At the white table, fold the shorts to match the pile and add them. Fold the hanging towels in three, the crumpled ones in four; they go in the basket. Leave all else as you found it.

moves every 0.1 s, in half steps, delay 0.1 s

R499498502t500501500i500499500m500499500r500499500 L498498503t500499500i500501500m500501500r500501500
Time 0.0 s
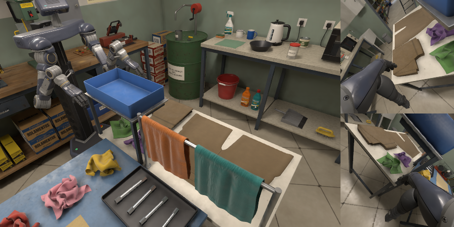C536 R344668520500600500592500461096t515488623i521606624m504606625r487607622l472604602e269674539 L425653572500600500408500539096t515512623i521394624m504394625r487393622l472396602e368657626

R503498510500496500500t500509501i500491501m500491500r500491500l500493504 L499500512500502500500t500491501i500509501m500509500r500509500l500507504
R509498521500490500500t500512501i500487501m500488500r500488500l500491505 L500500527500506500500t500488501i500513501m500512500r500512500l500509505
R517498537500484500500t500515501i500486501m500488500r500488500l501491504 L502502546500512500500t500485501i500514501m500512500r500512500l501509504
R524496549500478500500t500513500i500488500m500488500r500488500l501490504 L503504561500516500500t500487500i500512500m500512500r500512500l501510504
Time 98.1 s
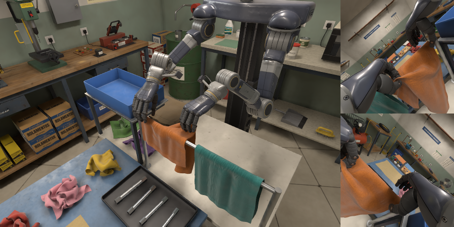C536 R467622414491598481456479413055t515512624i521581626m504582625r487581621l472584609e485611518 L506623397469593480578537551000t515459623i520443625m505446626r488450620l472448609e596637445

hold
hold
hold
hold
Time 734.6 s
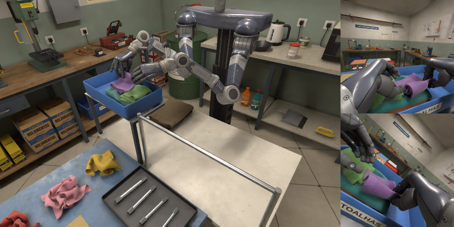C536 R426612496474592471439461431006t516528625i526548625m503551626r487549622l472588610e515620529 L450605475427563528561540568027t515474624i521432625m504432625r488431622l473429609e564634471

R503502502 L513482499500500497500
R505502504 L513478499
R504502505501500498500 L513478499500498497500
L512478501
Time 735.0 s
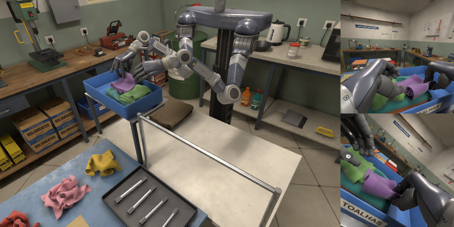C536 R426613497474592471438462431006t516528625i526547625m503551626r487549622l472588610e516620530 L452601474428564528562540568028t515474624i521432625m504431625r488431622l473429609e564632469

R502500504 L510476503500500497500
L510476503501500496500
R502502504 L509476504e495478486
L506480505
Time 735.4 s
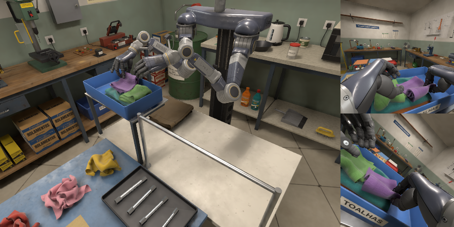C536 R427613497475593472438462431006t516528625i526547625m503551626r487549622l472588610e516620530 L455597474430565528562538569028t515474624i521432625m504431625r488431622l473429609e563629467

L505488504501498498500
L502492504
hold
hold
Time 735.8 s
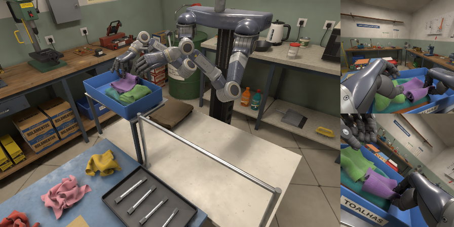C536 R427614497475593472438462431006t516528625i526547625m503551626r487549622l472588610e516621530 L455594474430566528562537569028t515474624i521432625m504431625r488431622l473429609e562626466

R503498502
R505498504
R505498506503500500500
hold
R504498505501500498500
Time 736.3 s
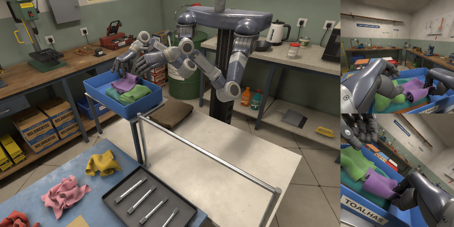C536 R427614498475593473438463431006t516528625i526547625m503551626r487549622l472588610e516621530 L455594474430566528562537569028t515474624i521432625m504431625r488431622l473429609e562626466

R504500505
hold
hold
hold
